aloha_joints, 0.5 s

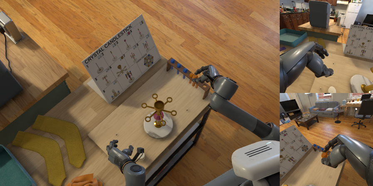R joints 1 34 -19 126 1 -79 107, 561 -244 1101, 49 43 -76, 52 -84 -13, 9, tips 16 28 123, 25 63 125, 6 44 67, -13 41 60. L joints 43 79 -98 132 -19 -65 173, 467 188 1012, 47 -46 -76, -69 -72 1, 50, tips 17 -13 124, 27 -79 125, 6 -80 125, -13 -40 67. Torso joints 820. Camera 68 270 2229, 43 -20 -88, -48 -88 -4
[0.746, 1.387, -1.714, 2.299, -0.334, -1.132, 3.016, 0.52, 0.017, -0.013, 0.124, 0.027, -0.079, 0.125, 0.006, -0.080, 0.125, -0.013, -0.040, 0.067, 0.024, 0.590, -0.329, 2.201, 0.014, -1.375, 1.874, 0.09, 0.016, 0.028, 0.123, 0.025, 0.063, 0.125, 0.006, 0.044, 0.067, -0.013, 0.041, 0.060, 0.820]

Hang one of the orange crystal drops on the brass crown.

[0.746, 1.387, -1.714, 2.299, -0.334, -1.132, 3.016, 0.52, 0.017, -0.013, 0.124, 0.026, -0.080, 0.125, 0.006, -0.080, 0.125, -0.013, -0.040, 0.067, 0.213, 0.505, -0.534, 2.250, -0.041, -1.569, 1.913, 0.00, 0.018, 0.033, 0.122, 0.025, 0.059, 0.124, 0.006, 0.044, 0.067, -0.013, 0.041, 0.060, 0.820]
